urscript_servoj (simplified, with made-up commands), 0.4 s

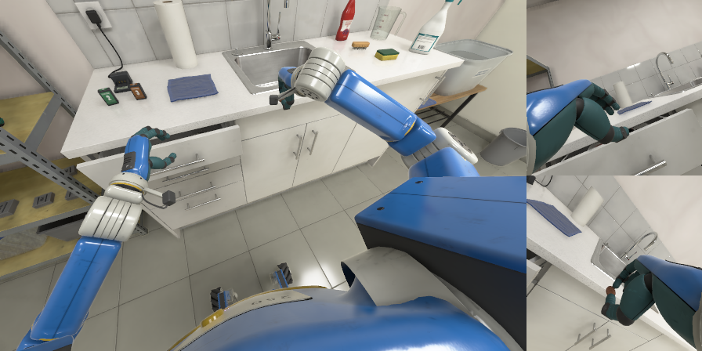R joints 41 62 -22 126 32 -87 57, 596 -248 247, 38 -6 -92, 92 -11 38, 7, tips 18 31 107, 18 61 108, 6 45 64. L joints 9 36 -21 139 -8 -48 61, 539 108 208, 71 -41 -57, -65 -9 -75, 37, tips 15 -21 124, 21 -73 125, 4 -73 125. Torso joints 496. Base. Camera 124 -25 539, 57 -19 -79, -32 -95 0
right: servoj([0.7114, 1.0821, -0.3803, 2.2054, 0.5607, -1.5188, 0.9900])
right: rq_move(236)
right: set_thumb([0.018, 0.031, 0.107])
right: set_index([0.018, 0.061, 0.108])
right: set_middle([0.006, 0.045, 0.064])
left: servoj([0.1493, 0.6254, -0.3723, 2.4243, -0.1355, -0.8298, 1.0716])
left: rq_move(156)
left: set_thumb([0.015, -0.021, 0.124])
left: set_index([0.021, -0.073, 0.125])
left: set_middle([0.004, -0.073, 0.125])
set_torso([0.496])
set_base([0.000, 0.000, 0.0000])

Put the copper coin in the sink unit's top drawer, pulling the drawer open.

right: servoj([0.8502, 0.9014, -0.5440, 2.1854, 0.5197, -1.5349, 0.9807])
right: rq_move(255)
right: set_thumb([0.017, 0.033, 0.105])
right: set_index([0.019, 0.055, 0.105])
left: servoj([-0.0435, 0.4679, -0.4560, 2.3892, -0.5980, -0.7124, 1.0676])
set_base([0.000, 0.000, 0.0002])
